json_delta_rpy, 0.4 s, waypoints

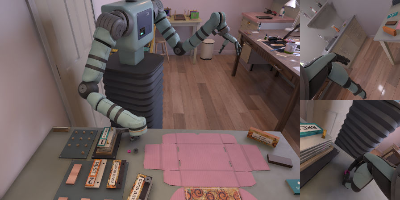R 158 -396 824, -20 -7 -98, -34 94 1, 5, tips 14 26 91, 15 48 92, 5 37 55. L 525 183 1116, 0 0 -100, -100 0 0, 81, tips 13 10 103, 18 -89 104, 3 -90 105. Base. Camera 527 -976 1519, -34 75 -57, 92 40 -3

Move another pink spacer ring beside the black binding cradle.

{"right": {"position": {"x": 0.7, "y": -0.3, "z": -1.7}, "rotation": {"roll": -0.2, "pitch": -0.2, "yaw": 0.0}, "grip": 0.09, "thumb": {"thumb_x": 0.0, "thumb_y": -2.5, "thumb_z": -0.2}, "index": {"index_x": -0.1, "index_y": 1.6, "index_z": 0.0}, "middle": {"middle_x": 0.0, "middle_y": -0.3, "middle_z": 1.4}}, "left": {"position": {"x": 0.8, "y": 0.0, "z": -0.5}}}
